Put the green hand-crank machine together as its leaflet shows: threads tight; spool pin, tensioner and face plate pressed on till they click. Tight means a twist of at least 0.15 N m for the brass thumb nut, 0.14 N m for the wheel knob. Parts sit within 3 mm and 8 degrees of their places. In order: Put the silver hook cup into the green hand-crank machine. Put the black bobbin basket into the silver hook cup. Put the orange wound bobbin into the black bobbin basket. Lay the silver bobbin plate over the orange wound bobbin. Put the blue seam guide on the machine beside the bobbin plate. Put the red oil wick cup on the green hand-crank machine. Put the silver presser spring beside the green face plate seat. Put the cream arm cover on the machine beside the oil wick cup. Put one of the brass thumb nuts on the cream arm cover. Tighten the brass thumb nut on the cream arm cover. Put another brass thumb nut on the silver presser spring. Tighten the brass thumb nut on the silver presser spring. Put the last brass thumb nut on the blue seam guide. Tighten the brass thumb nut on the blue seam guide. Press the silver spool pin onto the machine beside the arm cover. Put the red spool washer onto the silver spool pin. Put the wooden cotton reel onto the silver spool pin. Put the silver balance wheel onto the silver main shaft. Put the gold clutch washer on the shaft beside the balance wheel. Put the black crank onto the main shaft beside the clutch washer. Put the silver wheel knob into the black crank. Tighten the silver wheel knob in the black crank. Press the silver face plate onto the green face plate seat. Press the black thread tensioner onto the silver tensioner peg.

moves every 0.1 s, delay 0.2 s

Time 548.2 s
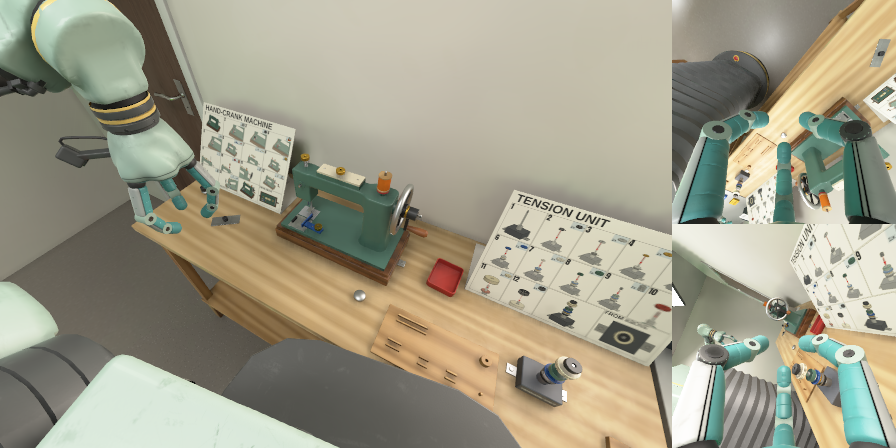C548 R649622277436500577498600498040t500472646i524514647m476514647e637582203 L440576325500600499436500577040t500528646i524486647m476486646e375531302 E519548

R476495539503498478500
R472494542504498475500
R468494541504497474500
R465493540504496473500
R462493537504495474500
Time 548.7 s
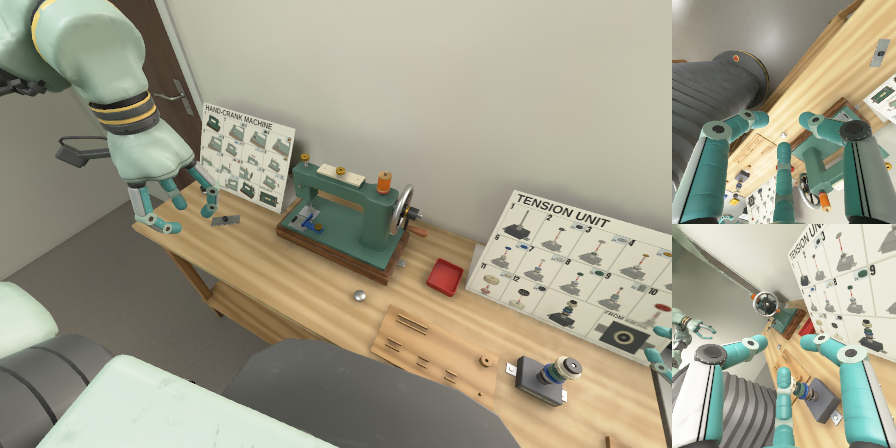C548 R643622289436512576520598501044t500470646i526515647m474515647e638577202 L440576325500600499436500577040t500528646i524486647m476486646e375531302 E519548

R460492535504495474500
R458492532503494474500
R456492530503493474500
R454491528503492474500
R453492525503491475500
